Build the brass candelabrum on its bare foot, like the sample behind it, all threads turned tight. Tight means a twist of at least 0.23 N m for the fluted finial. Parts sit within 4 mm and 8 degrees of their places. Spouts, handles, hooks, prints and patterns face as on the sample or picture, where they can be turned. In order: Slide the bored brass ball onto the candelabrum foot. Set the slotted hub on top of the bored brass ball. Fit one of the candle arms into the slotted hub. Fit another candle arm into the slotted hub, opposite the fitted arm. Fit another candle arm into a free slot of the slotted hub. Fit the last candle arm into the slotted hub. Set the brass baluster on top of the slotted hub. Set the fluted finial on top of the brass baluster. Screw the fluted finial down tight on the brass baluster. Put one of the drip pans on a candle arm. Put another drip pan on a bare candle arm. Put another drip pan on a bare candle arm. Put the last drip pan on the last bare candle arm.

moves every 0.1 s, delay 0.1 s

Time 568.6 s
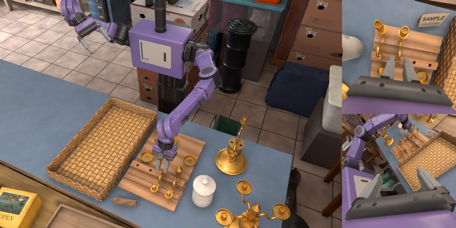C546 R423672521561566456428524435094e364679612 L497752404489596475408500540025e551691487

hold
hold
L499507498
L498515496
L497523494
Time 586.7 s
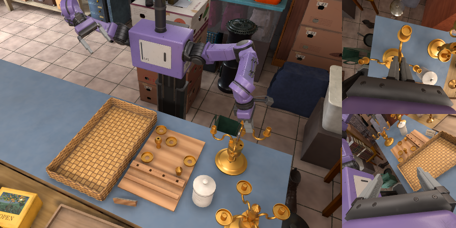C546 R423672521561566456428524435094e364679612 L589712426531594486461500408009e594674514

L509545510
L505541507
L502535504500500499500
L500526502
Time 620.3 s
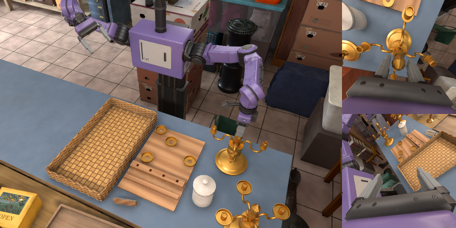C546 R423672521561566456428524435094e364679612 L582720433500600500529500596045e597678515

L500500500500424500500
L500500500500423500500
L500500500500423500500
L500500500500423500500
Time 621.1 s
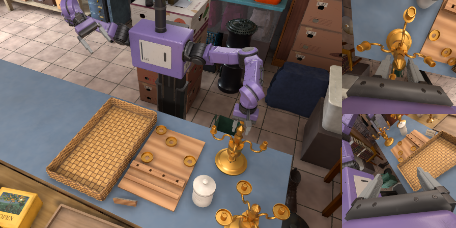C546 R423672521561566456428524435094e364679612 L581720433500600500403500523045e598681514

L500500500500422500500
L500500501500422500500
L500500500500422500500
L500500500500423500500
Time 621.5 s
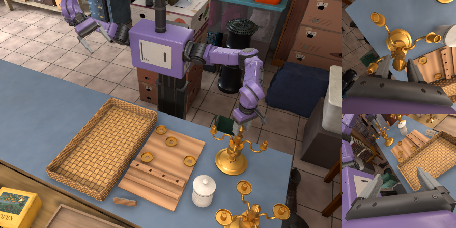C546 R423672521561566456428524435094e364679612 L581720433500600500417500444045e598682514

L500500500500423500500
L500500500500423500500
L500500500500423500500
L500500500500423500500
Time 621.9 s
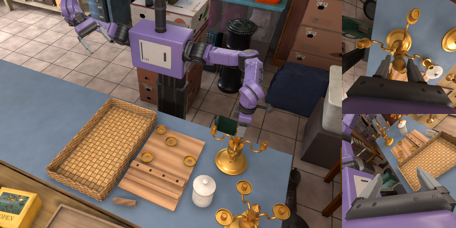C546 R423672521561566456428524435094e364679612 L582720433500600500486500401045e598684514

L500500501500423500500
L500499501500422500500
L500500501500422500500
L500500500500422500500
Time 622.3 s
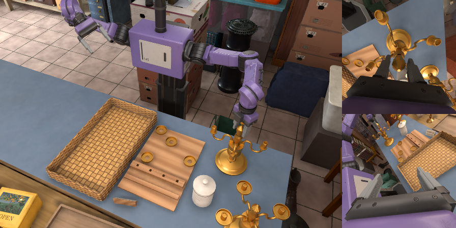C546 R423672521561566456428524435094e364679612 L582720433501600500563499423045e599685513

L500500500500424500500
L500500500500432500500
L500500500500444501500
L500500500500463501500
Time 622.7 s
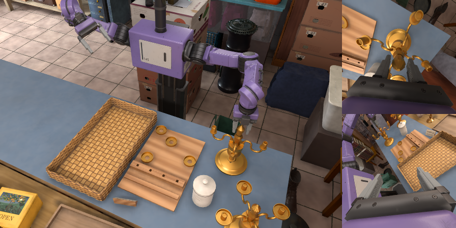C546 R423672521561566456428524435094e364679612 L582720433501600500600499491045e598686513

L500500500500479500500
hold
hold
L499500500500500500500
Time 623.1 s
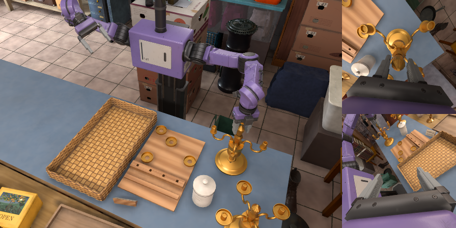C546 R423672521561566456428524435094e364679612 L582720433500600500599500516045e598687512

hold
L500500500500503500483
L500499500500514500500
L500499500500529500500
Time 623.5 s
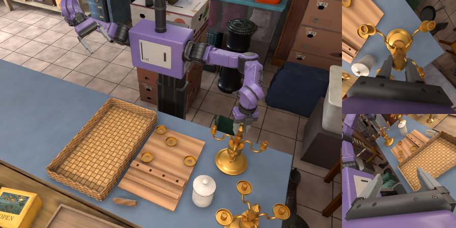C546 R423672521561566456428524435094e364679612 L581720433500600500599500515033e598687512

L501499500500548500500
L501500500500562500500
L501499500500571500494
L501499500500575500500
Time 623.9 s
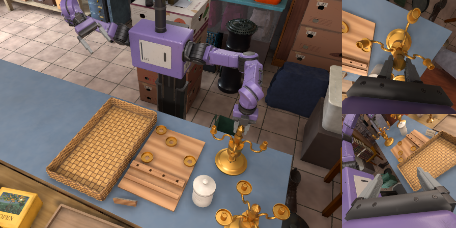C546 R423672521561566456428524435094e364679612 L581720433500600500594500466033e598686513

L501499500500577500500
L500499500500577500500
L500499500500577500500
L501499500500577500500
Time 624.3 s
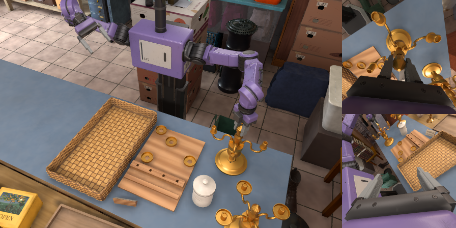C546 R423672521561566456428524435094e364679612 L581721433500600500539500408033e598685513

L501499500500577500500
L500499500500578500500e500499501
L500499500500578500500
L500499500500578500500
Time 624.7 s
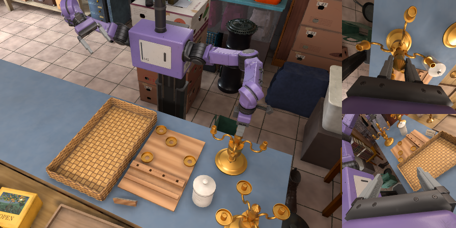C546 R423672521561566456428524435094e364679612 L581721433500600500459500409033e598684514

L500499500500577500500
L501499500500577500500
L501499500500577500500
L500499500500577500500
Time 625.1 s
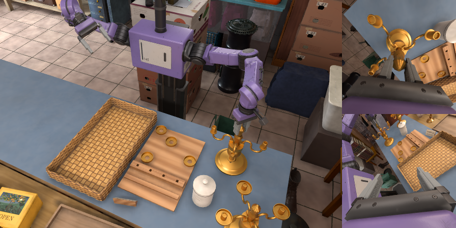C546 R423672521561566456428524435094e364679612 L581721433500600500405500469033e598683514

L500499500500577500500
L500499500500577500500
L501499500500578500500
L501499501500578500500
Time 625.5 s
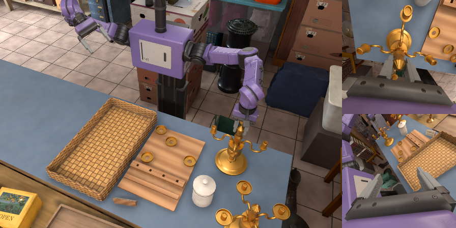C546 R423672521561566456428524435094e364679612 L581721433500600500413500549033e598681514

L501499501500578500500
L501499501500577500500
L500499501500577500500
L500499500500576500500
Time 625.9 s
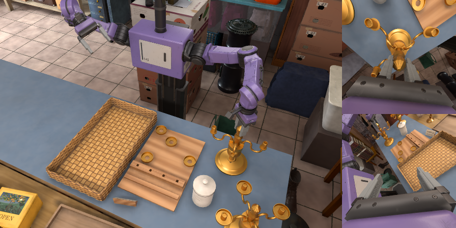C546 R423672520561566456428524435094e364679612 L581721433500600500478500598033e597680515

L500499500500568500500
L500499500500555500512
L500499500500524500500
L500499501500492500500
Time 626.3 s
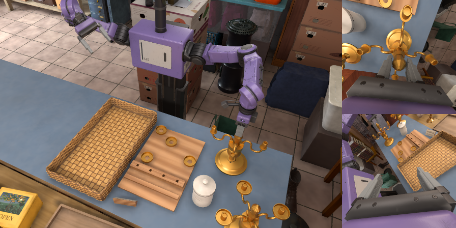C546 R423672521561566456428524435094e364679612 L581721433500600500546500589045e597678515

L500500501500461500500
L500501501500441500500
L500501500500429500500
L500500500500425500500
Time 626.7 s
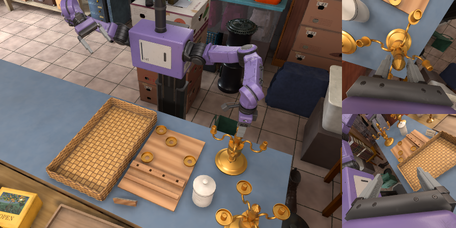C546 R423672521561566456428524435094e364679612 L581721433500600500511500599045e597678515

L500500500500423500500
L500500500500423500500
L500500500500423500500
L500500500500423500500
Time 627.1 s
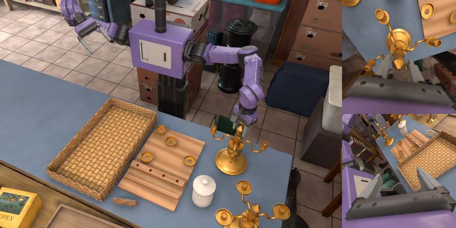C546 R423672521561566456428524435094e364679612 L581721433500600500435500576045e597680514

L500500500499423500500
L500500500500423500500
L500500500500423500500
L500500500500423500500
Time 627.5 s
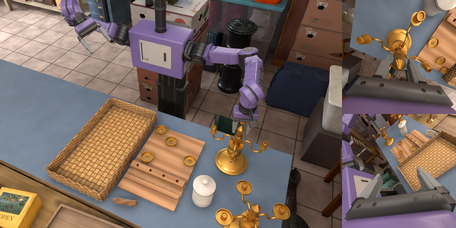C546 R423672521561566456428524435094e364679612 L581721433500600499400500503045e598681514

L500500500500423500500
L500500500500422500500
L500500500500422500500
L500500500500422500500
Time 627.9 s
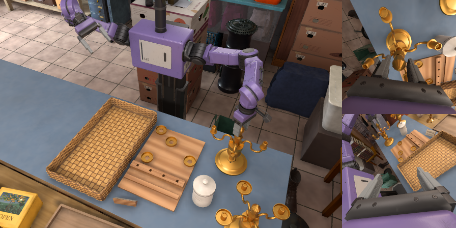C546 R423672521561566456428524435094e364679612 L581721433500600499430500428045e598683514

L500499500500423500500e501507497
L500500500500423500500
L500500500500423500500
L500500500500423500500
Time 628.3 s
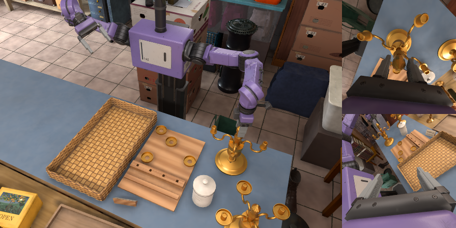C546 R423672521561566456428524435094e364679612 L581721433501600499506499400045e599685513

L500500501500423500500
L500500501500423500500
L500500501500423500500
L500500500500424501500
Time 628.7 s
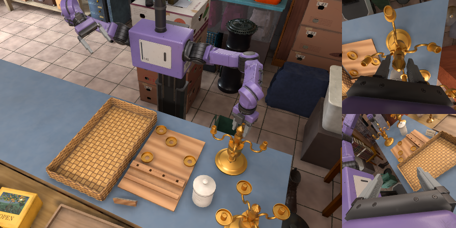C546 R423672521561566456428524435094e364679612 L581721433501600500578499437045e599686513

L500500500500432501500
L500500500500443500500
L500500500500462500500
hold
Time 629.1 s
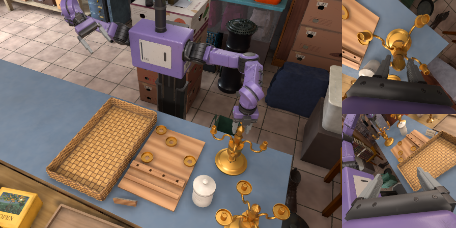C546 R423672521561566456428524435094e364679612 L581721433500600500600500503045e599687512

hold
hold
hold
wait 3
L500499501500514500483
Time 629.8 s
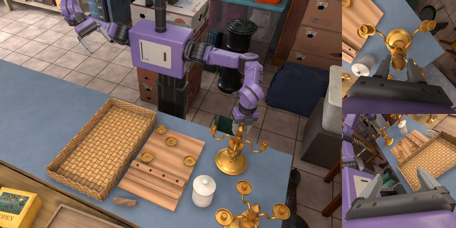C546 R423672521561566456428524435094e364679612 L581721433500600500599500515045e599687512

L500499501500529500500
L500500500500549500500
L501500500500563500500
L501500500500571500494
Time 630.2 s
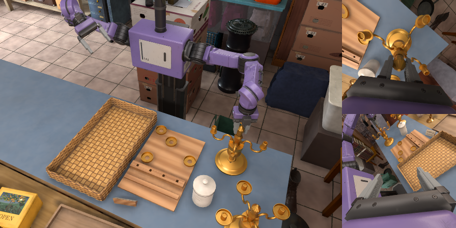C546 R423672521561566456428524435094e364679612 L581721433500600500600500491033e599687512

L501500500500575500500
L500500500500576500500
L500500500500577500500
L500500500500577500500
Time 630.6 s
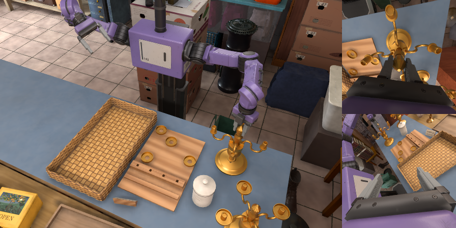C546 R423672521561566456428524435094e364679612 L581721433500600500557500418033e599686513

L500500500500578500500
L501500500500578500500
L501500500500578500500
L501500500500577500500
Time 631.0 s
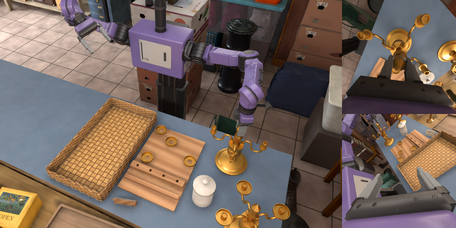C546 R423672521561566456428524435094e364679612 L581721433500600500488500401033e599684513

L501500500500577500500
L501500500500577500500
L500500500500577500500
L500500500499577500500
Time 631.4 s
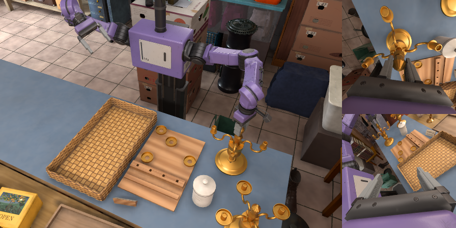C546 R423672521561566456428524435094e364679612 L581721433500600500418500442033e598683514

L500500501499577500500
L500500501499578500500
L500500501500578500500
L501500501500578500500
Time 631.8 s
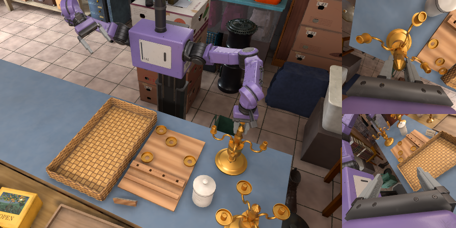C546 R423672520561566456428524435094e364679612 L581721433500600500402500521033e598681514

L501500501500577500500
L501500501500577500500
L501500501500577500500
L501500501500577500500
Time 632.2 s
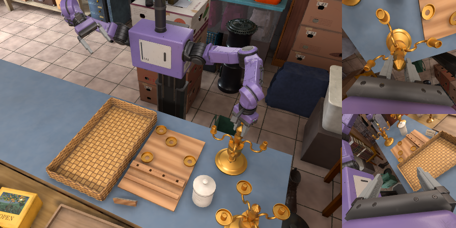C546 R423672520561566456428524435094e364679612 L581721433499600500450500586033e598680515

L501500500500576500500
L501500500500568500500
L501499500500555500512
L501499500500524500500
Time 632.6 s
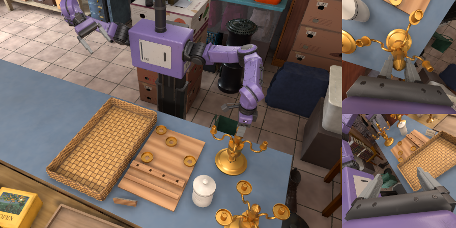C546 R423672521561566456428524435094e364679612 L581721433500600500528500596033e597678515

L500499501500492500500
L500500501500460500500
L499500501500440500500e503508499
L499500500500429500500
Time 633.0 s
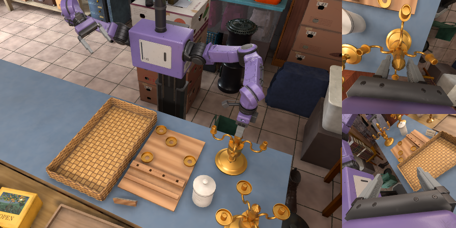C546 R423672521561566456428524435094e364679612 L582721433500600500537500593045e597678515

L500500500500425500500
L500500500500424500500
L500500500500423500500
L500500500500423500500
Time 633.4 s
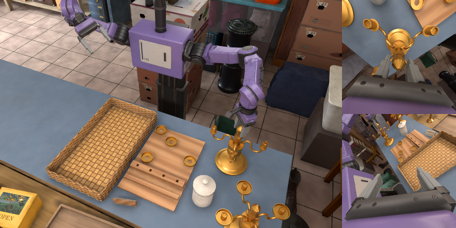C546 R423672521561566456428524435094e364679612 L581721433499600500461500592045e598680515

L500500500500423500500
L500500500500423500500
L500500500500423500500
L500500500500422500500
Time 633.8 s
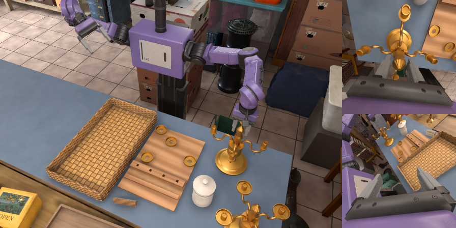C546 R423672521561566456428524435094e364679612 L581721433499600500406500534045e598682514

L500500500500422500500
L500500500500422500500
L500500500500423500500
L500500500500423500500
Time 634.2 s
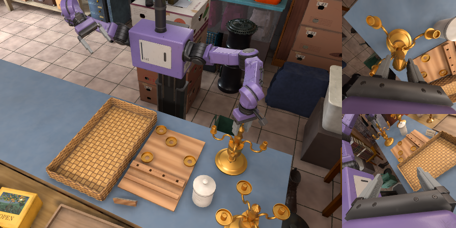C546 R423672521561566456428524435094e364679612 L581721433500600499412499453045e598683514

L500500500500423500500
L500500500500423500500
L500500500500423500500
L500500500501423500500
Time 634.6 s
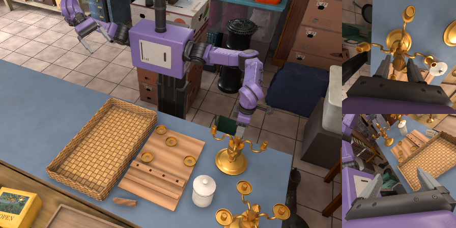C546 R423672521561566456428524435094e364679612 L581721433500600499475499403045e599684514

L500500500500422500500
L500500501500422500500
L500500500500423500500
L500500500500423500500
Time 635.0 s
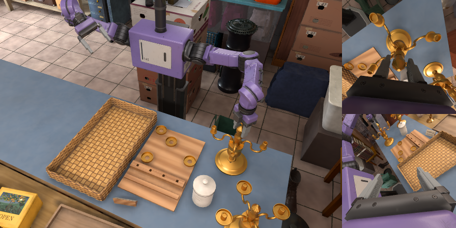C546 R423672521561566456428524435094e364679612 L581721433501600500555500416045e599685513

L500500500500424500500
L500500500500432500500
L500500501500443500500
L500499500500462501500
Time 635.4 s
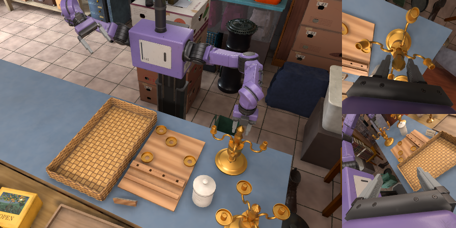C546 R423672521561566456428524435094e364679612 L581721433501600500598499482045e599687512

hold
hold
L500500500500498500500
hold
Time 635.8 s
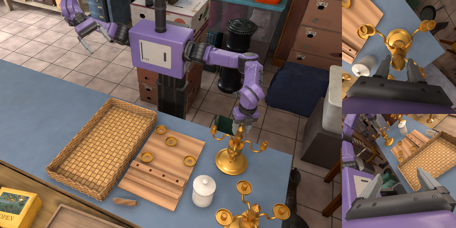C546 R423672521561566456428524435094e364679612 L581721433500600500599500515045e599687512

hold
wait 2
L500500501500514500483
L500500501500529500500
L500500500500549500500
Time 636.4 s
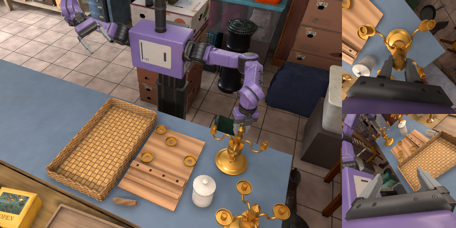C546 R423672521561566456428524435094e364679612 L581721433500600501600500509033e599687512

L500500500500562500500
L500500500500571500494
L500500500500575500500
L500500500500577500500
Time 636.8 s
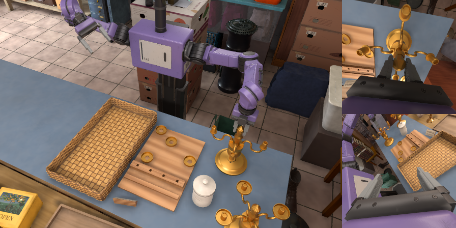C546 R423672521561566456428524435094e364679612 L581721433500600500585500447033e598686513

L500500500500577500500
L500500500500577500500
L501500500500577500500
L501500500500578500500
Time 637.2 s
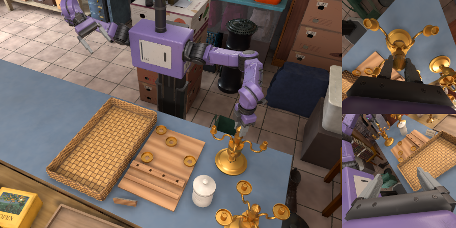C546 R423672521561566456428524435094e364679612 L581721433500600500519500402033e598685513

L501500500500578500500
L500500500500578500500
L500500501500577500500
L500500501500577500500
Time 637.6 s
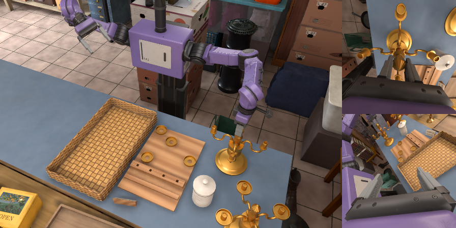C546 R423672521561566456428524435094e364679612 L581721433500600500440500420033e598683514

L500500501500577500500
L500500501500577500500
L500500501500577500500
L501500501500577500500e500499500
